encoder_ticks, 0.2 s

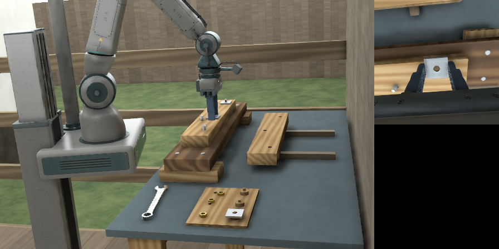R joints -8 12 -15 129 5 40 3, 421 -37 163, 0 0 -100, -24 -97 0, 39. Torso joints 496. Base. Camera 403 -1550 553, -4 96 -27, 100 2 -8
1956,2180,1875,3517,2101,2501,2085,39,496,0,0,2048

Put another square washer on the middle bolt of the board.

1878,2170,1910,3536,2093,2490,2200,0,496,0,0,2048
